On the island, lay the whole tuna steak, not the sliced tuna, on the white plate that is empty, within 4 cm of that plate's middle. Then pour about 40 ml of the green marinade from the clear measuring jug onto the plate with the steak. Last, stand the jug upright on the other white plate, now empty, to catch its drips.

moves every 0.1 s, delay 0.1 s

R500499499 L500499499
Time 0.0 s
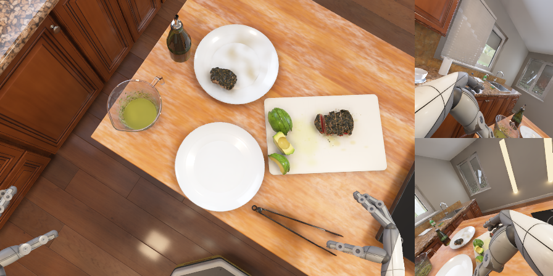C579 R582706247429551548554497584104t509490633i525612635m507613635r489613631e639741148 L415695249559540570567524429104t509510633i525388635m506387635r489387631e364713125

R495499503
R487500508500500499500e507494518
R481500513499500499500e536459515
R477500517499499499500e554425520
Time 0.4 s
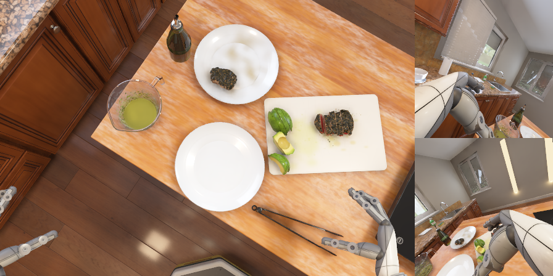C579 R578706250429552548554497584104t509490633i525612635m507613635r489613631e640740152 L415695249559541570567524429104t509510633i525388635m506387635r489387631e364713125

R473501519499498499500e535444536 L501499498
R469502520498499499500e505483555
R462501524498500498500e488503570
R457501528499500497500e479504576
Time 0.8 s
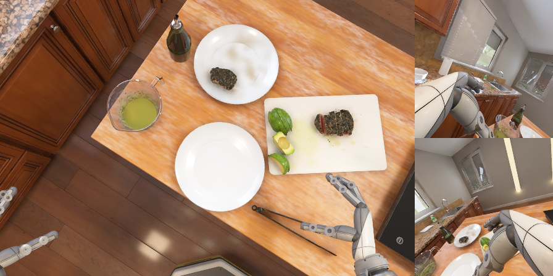C579 R566707258429554545553498585104t509490633i525612635m507613635r489613631e653721166 L415695249559541570567524429104t509510633i525388635m506387635r489387631e364713125

R455500529499499497500e472504575
R456501529498499497500e466505569
R457501529498499497500e462505563
R458502530498499498500e459506555
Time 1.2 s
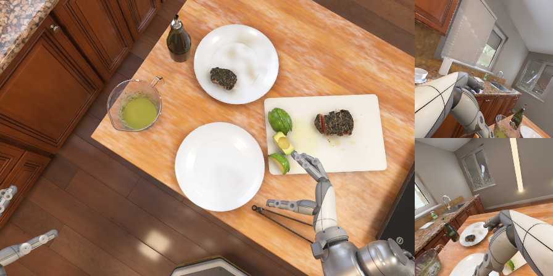C579 R547708271431558544552498585104t509490633i525612635m507613635r489613631e641723197 L415695250559541570567524429104t509510633i525388635m506387635r489387631e364713125

R461506534498499498500e460506545
R467510538498499498500e464506535
R477516542499499498500e472506523
R486521545499499498500e479506515
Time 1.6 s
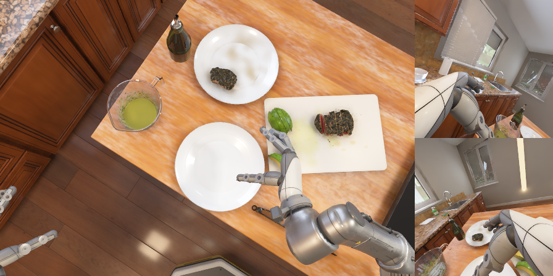C579 R531711286432561541551499586104t509490633i525612635m507613635r489613631e625725216 L415695249559541570567524429104t509510633i525388635m506387635r489387631e364713125

R494524546499499498500e483505510
R498526546499500499500
R499526546499500499500
R499527546499500499500
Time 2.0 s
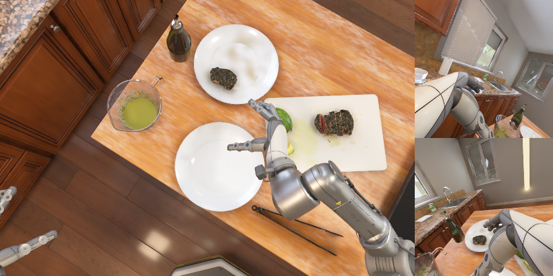C579 R527722306433564539549499587104t509490633i525612635m507613635r489613631e617727222 L415695249559541570567524429104t509510633i525388635m506387635r489387631e364713125

R499526547499500499500e480502512
R499526546499500499500e478502513
R499525544499500499500e478499514
R500524541500500499500e478498515
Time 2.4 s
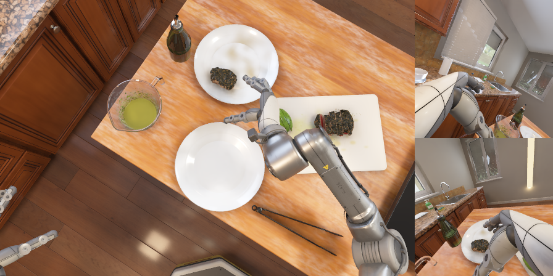C579 R526733326434566536548500588104t509490633i525612635m507613635r489613631e610727227 L415695249559541570567524429104t509510633i525388635m506387635r489387631e364713125

R500522537500500499500e478497514
R500519532499500499500e479496513
R500515527
R501513521500501499500
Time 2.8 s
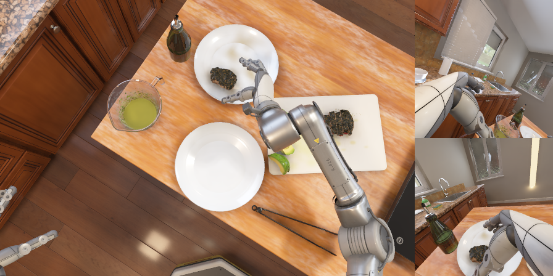C579 R524741341435568534547500588104t509490633i525612635m507613635r489613631e601724233 L415695249559541570567524429104t509510633i525388635m506387635r489387631e364713125

R502508511
hold
hold
R502499499
